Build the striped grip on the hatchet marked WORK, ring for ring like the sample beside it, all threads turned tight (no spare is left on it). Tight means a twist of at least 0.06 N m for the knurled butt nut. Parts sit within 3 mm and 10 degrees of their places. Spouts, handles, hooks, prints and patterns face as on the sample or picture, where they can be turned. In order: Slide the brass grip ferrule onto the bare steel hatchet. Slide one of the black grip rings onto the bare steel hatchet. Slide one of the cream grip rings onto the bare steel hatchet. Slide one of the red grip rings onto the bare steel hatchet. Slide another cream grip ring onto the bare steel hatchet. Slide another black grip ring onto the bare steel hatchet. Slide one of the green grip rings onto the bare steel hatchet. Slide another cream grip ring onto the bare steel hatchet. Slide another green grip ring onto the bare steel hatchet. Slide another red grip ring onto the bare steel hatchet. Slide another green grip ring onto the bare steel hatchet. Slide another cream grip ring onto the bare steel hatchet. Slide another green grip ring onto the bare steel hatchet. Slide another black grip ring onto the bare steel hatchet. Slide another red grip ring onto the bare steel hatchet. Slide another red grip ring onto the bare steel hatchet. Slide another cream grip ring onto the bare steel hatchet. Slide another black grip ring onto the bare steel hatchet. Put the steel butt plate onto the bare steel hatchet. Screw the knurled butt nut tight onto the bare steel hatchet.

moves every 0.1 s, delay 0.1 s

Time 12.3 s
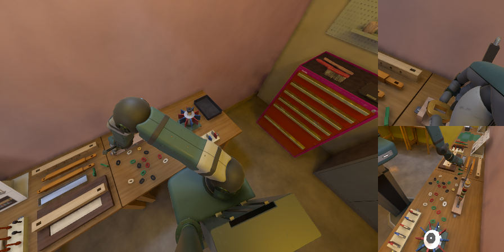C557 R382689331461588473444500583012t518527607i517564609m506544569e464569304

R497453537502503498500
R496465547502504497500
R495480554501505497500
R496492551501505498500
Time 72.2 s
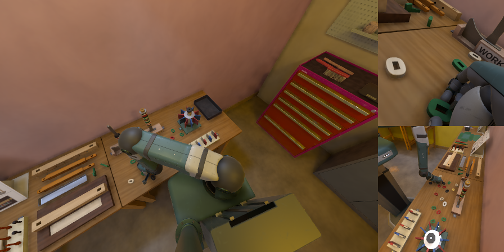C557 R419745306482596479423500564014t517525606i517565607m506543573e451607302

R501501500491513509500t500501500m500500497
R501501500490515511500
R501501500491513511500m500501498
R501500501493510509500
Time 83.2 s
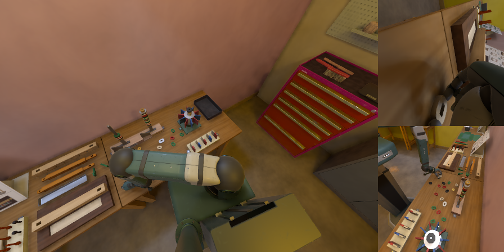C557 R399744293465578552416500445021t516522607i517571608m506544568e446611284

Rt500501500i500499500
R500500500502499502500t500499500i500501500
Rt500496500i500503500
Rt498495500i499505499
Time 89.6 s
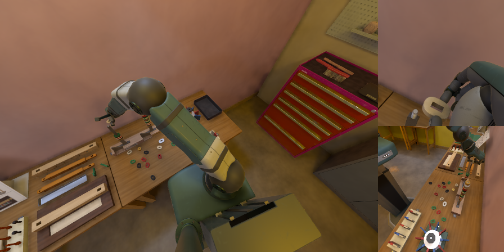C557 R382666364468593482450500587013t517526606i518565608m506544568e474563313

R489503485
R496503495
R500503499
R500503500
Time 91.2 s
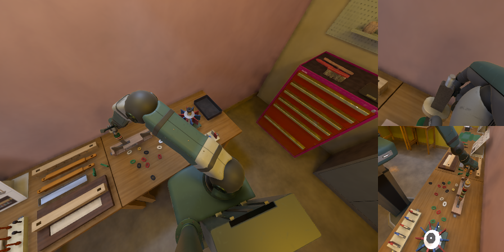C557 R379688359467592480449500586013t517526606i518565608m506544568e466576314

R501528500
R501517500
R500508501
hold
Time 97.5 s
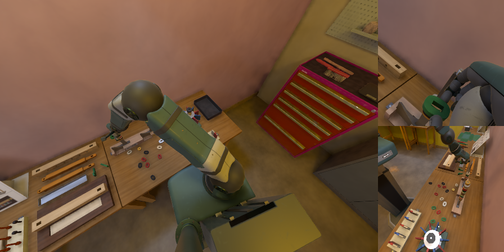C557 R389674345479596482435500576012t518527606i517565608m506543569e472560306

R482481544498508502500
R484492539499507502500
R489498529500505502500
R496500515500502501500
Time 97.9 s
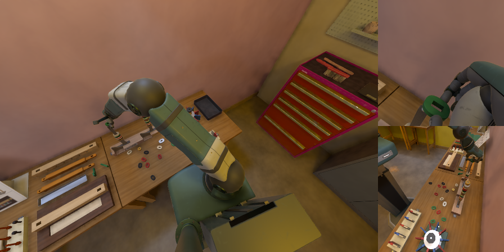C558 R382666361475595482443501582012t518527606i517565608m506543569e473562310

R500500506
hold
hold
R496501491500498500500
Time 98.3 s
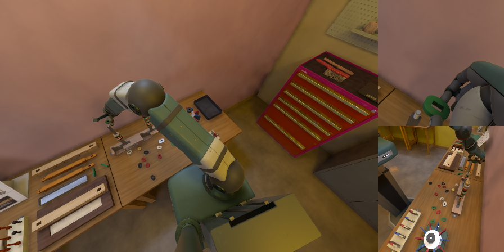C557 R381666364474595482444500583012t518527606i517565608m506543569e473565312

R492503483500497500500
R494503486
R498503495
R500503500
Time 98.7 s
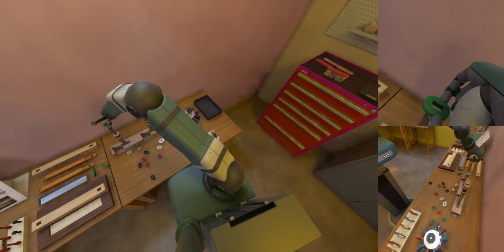C557 R379667360475595482442500581012t518527606i517565608m506543569e472565311

R500504500
R500504499
R500506499
R500508500
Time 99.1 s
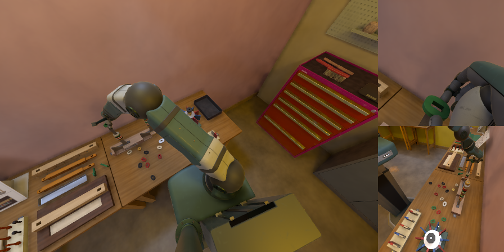C557 R379669359475595482442500581012t518527606i517565608m506543569e471566311

R500510500501499500500
R500510500502497498500
R500510500502496497500
R500513500499503502500
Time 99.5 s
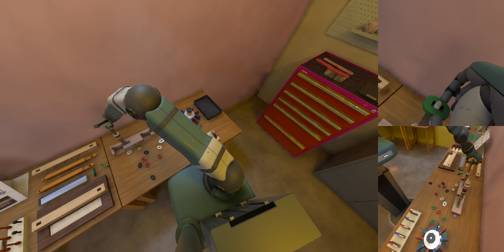C557 R379673359476596482440500580012t518527606i517565608m506543569e470568312

R501518500495510508500
R501526500494510508500
R501533500497506505500
R500536501
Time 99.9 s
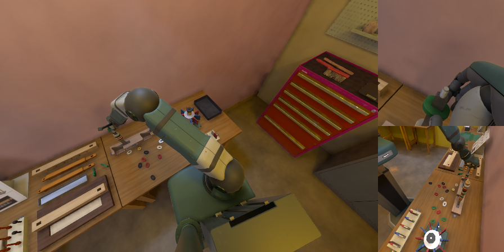C557 R379682359468592480448500585012t518527606i517565608m506543569e467572313

R500535500
R501527500
R501517500
R501508500
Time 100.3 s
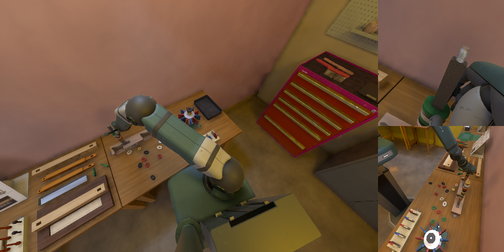C557 R379694359466592480449500586012t517527606i517565608m506543569e464582316

hold
hold
Rt499500500i500498500
R500500500500499499500t499500500i500500501
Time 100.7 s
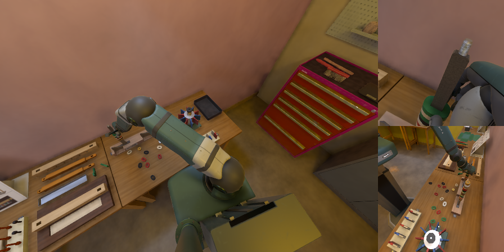C557 R379696359466592480449499586012t518527606i518565607m506543569e463583316

R500500500500499498500t500498500i500502500
R502500501t500499500i500501500
R510499506500502500500t500497500i500503500
R520498510500504501500t499495500i499506500
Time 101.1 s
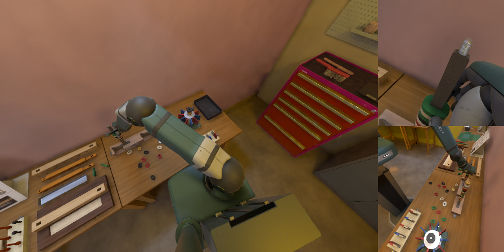C557 R380696360468593480448500585015t517525606i517566608m506543569e464583316

R528506501501500498500t499494500i499508500m500500503
R532516488504493494500m500500504
R532526474507486490500m500500504
R532532465508482489500m500500503
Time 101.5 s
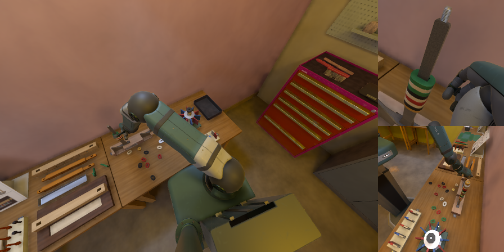C557 R392701358473595483445500583025t516519606i516574608m506543572e466579317

R532535461509479489500
R532535461510478489500
R531535461511477490500
R531535461512476492500
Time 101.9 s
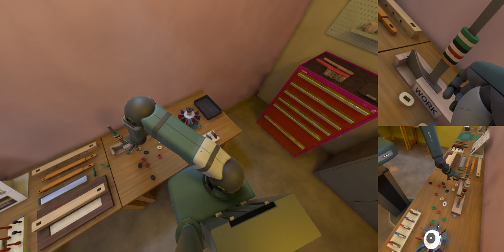C557 R406715342493599492422500562025t516519606i516574608m506543574e463581315

R532536460513475493500
R531534460513476494500
R529533462512477495500
R527530465512478496500
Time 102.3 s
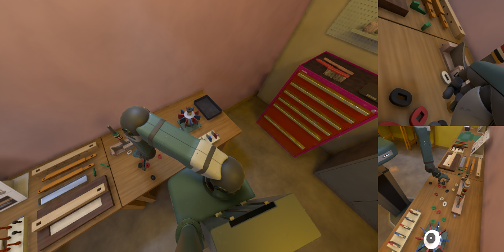C557 R419730326503599511405500531025t516519606i516574608m506543574e458589311

R521523473510483498500
R515516480507488499500
R508509490503494500500
R503503496
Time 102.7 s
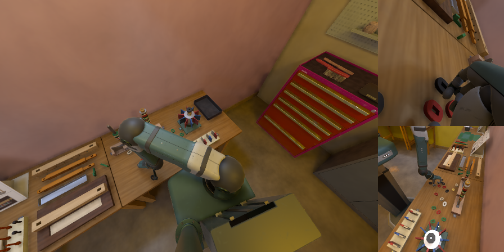C557 R427738317502597523400500510025t516519606i516574608m506543574e453598307

hold
hold
R495503505504496500500t500501500i500499500
R491506509507493500500t500502500i500497499m500500499
R492508509507493500500i500498500m500500501
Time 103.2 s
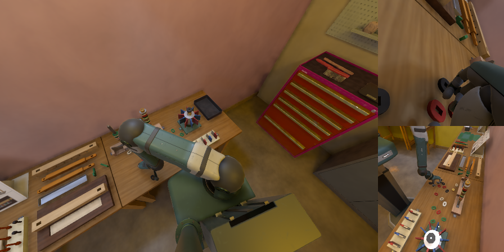C557 R427740317501597526400500506025t516519606i516574608m506543574e453600306

R495508507505495500500t500502500i500498500m500500499
R497509504t501503500i501496500m500500501
R499509501t501503500i501495500
R500505500t501504500i501495500
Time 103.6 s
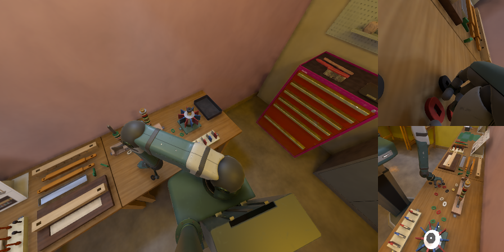C557 R424743320499594533400500499021t516521606i517571608m506543574e453604307

Rt500504500i500496500
Ri500496500
Rt500503500i500496501
Rt500499500i500500501
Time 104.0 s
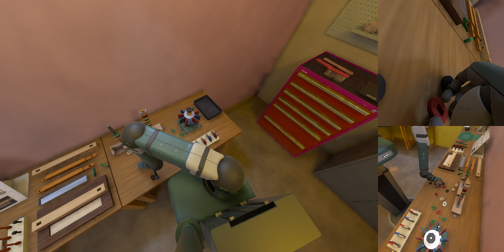C557 R424744320498594533400499499014t517526606i517566607m506543575e452605307

Rt500500499i500499499m500500498
Ri500500499
R501497501t500501500m500500499
R501491501t500499501i500501501m500500501
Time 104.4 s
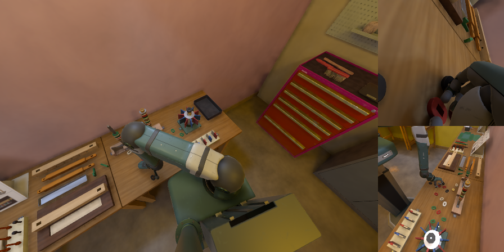C557 R424744320498594533400498499014t517525606i518565607m506543573e452605307

R500486501t500497501i500503501
R501486501t498491501i498511501
R501491500t499493500
Ri499507500
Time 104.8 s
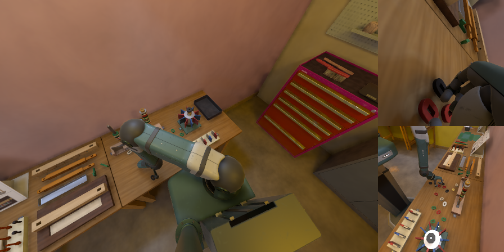C557 R424739320499594533400499499019t516522607i517569608m506543574e453600307

hold
hold
R506499504495507500500t500498500i500501500
R513499508490515500500
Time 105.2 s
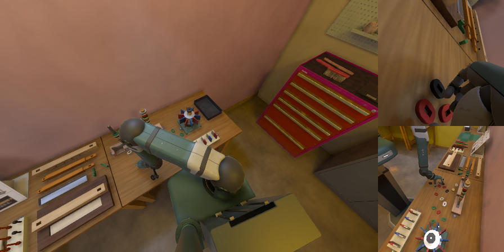C557 R424738320499594533400500499027t516518607i516576608m506543574e453599307

R520499513484525502500t500499500
R524500516481532504500
R527501517480536507500
R528502517481537510500
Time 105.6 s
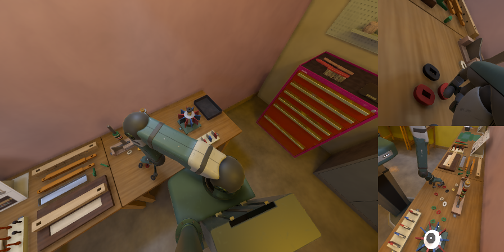C557 R432738324504599512405500532029t516516607i516577608m506543574e457598313

R528502517483536512500
R525502516485533513500
R520501512489526511500
R515501508493517508500
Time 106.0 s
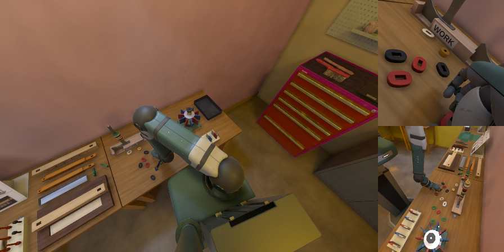C557 R441739329489599490430500571029t516516607i516577608m506543574e462601323

R508500505497509504500
hold
hold
hold
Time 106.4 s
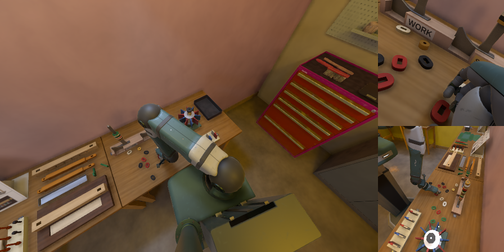C557 R446739331477596485447500585029t516516607i516577608m506543574e464603326

R499505507500501500500
R498509513500502500500
R498510511
R499509506500501500500t501505500i501495500
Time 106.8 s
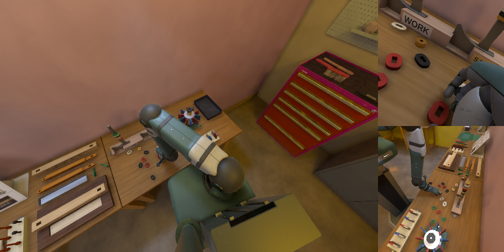C557 R445742334477596486449500586029t516516607i516577608m506543574e465604327

R500508502
R501508500i501495500
R500505500t500503500i500495500
Ri500495500
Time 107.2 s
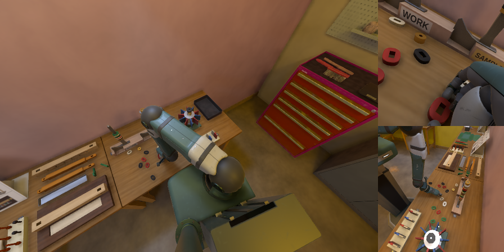C557 R445745335476596486449500586022t517520607i517572608m506543574e465608328

R500501500t500499499i500499499
Rt499500499i500499499m500500498
Rt500502499i501497499m500500497
Rt500503500m500500497
R500500500500501501500i500497500m500500497
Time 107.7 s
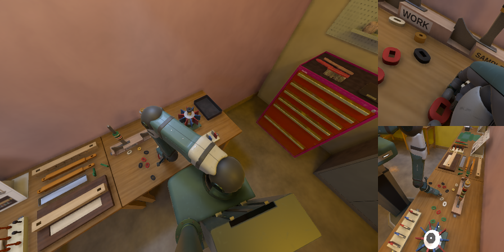C557 R445745335476596486449500586021t517520606i517570607m506543572e465608328

R500500500498505504500
R501501500496511509500
R501501500493518516500
R501501500491522522500
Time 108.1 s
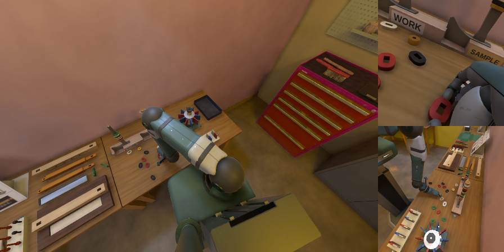C557 R445745335466593485459500591020t517521606i517570608m506543569e465610328

R501501500492522527500
R502501500494519528500
R502501499496514524500
R501501500497509518500m500500499
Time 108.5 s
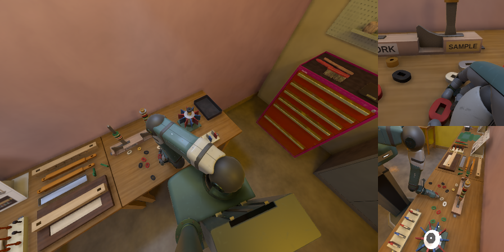C557 R444744335431572491487500599020t517521607i517570608m506543569e466622329

R501500500499505510500t500501500i500499500
R501500500500502504500t500499500i500501500m500500501
R500500500t499496500i500503500m500500501
Rt499495500i500505499
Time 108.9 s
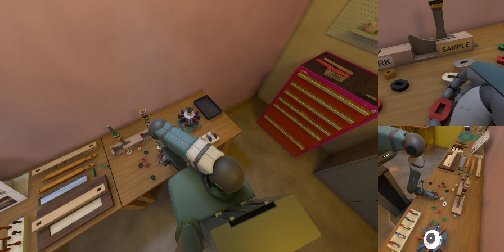C557 R444744335422563495493500600022t517521607i517572608m506543569e467630328

Rt499494501i499507499m500500502
Rt500498500i499504499m500500503
Rm500500503
Rm500500502
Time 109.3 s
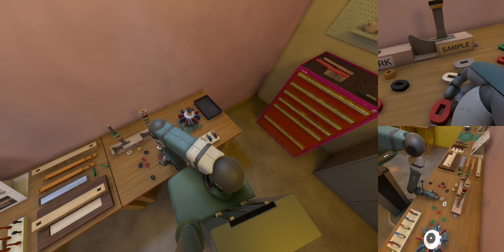C557 R443744335422563495493500600030t516516607i516578607m506543572e467630328

Rm500500502
Rm500501502
Rm500501502
hold
R500500500500500499500
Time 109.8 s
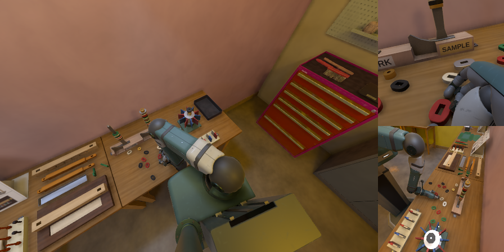C557 R443744335422563495493500600030t516516607i516578607m506544575e467630328

R500500500501497492500
R499499500502492484500
R498498500505485474500
R498497500508477468500m500500499
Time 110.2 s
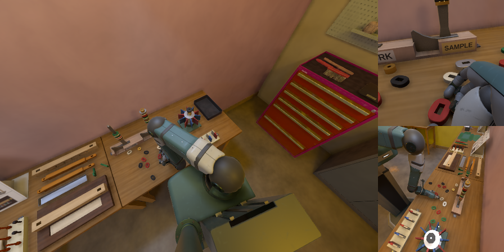C557 R444744335430571492488500599030t516516607i516578607m506544575e466625328

R498497500512470466500
R498498500515466469500
R498498500518462473500
R498499500520460476500t500505499i500495500
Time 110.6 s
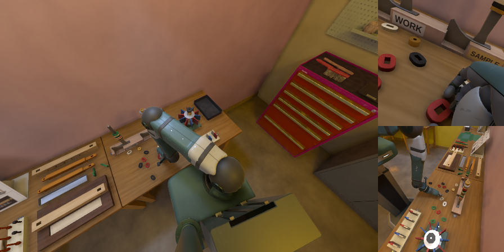C557 R445744335475596487449499586030t516516607i516578607m506544574e465608328

R498500499523459480500
R498501499525459484500t500502500i500499500
R498501498527461488500t500501500i500499500m500499498
R499501498528465492500t501502500i501496500m500499500
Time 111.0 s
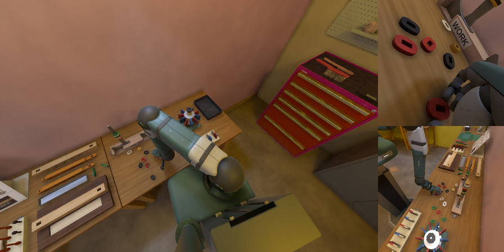C557 R445745336506599515409499542024t516520606i516574607m506544574e463604325

R500501498523474496500t501503500
R500500499517483498500t500503500i500495500m500500501
R500500499509491499500t500504500i500496500
Ri500496500
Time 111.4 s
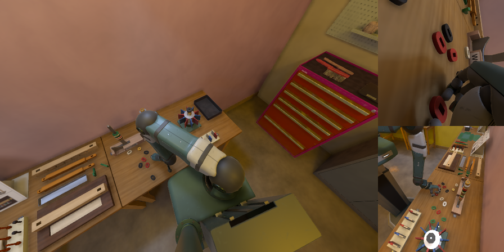C557 R445744337502588548400500503019t517523606i517569607m506543574e461609322

Rt501503500i501496500
Rt501503500i501496500
Rt500499500i500499500
Rt500500499m500500498
Rm500500497
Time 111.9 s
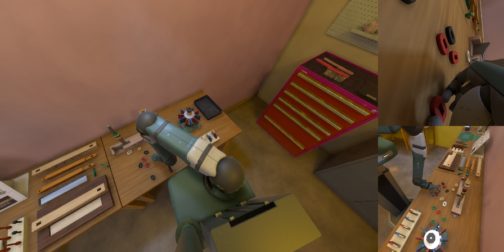C557 R445744337500586551400500501014t517526607i518566608m506543574e460610322

Rt500503499i500498499m500500497
R500501501499501500500t500502500m500500497
R500501501495505500500m500500497
R500500501489511501500
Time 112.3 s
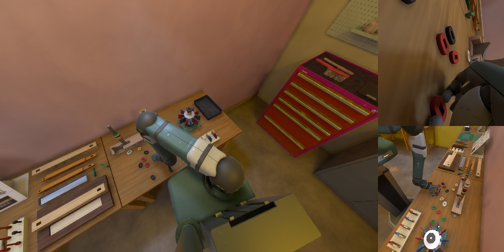C557 R445744337501586550400500501013t517526606i518565607m506543571e461610322

R500500501483518502500
R501501502479524504500
R501501501478528506500
R501501501479530508500
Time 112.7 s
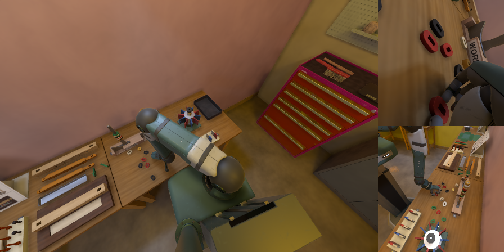C557 R445745337507596529403499525013t517527606i518566607m506543569e462606324

R501501501480531510500
R501501501482531512500
R501501501483531515500
R502501501485530517500
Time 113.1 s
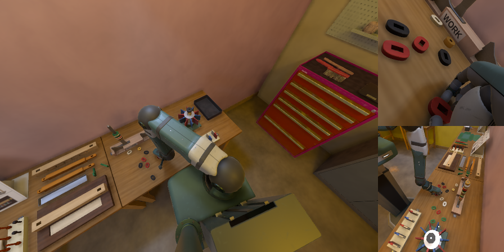C557 R445745335498600498424500565013t517527606i517566607m506543569e464605326

R502502500487528518500
R502502500488525519500
R502502500491520516500
R501500500495513512500
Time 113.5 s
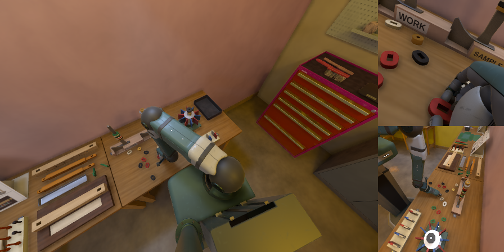C557 R444745335469594485456500590013t517527606i517566607m506543569e465610328

R499489501498506507500
R494476503
R482464508501498500500
R471458512501496498500
